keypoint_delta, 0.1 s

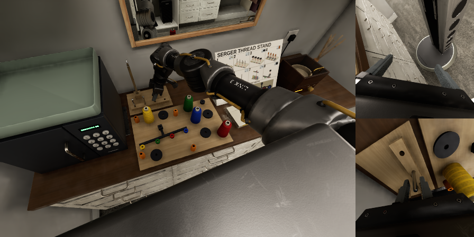R -136 649 568, -34 94 -4, 10 -1 -100, 27. L -214 712 -78, 65 75 17, -39 51 -77, 110. Base. Head -22 57. Camera 1622, 0 84 54, 100 0 0

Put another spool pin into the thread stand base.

R500500499502500475497501529 L501500500 B500500500 E501500
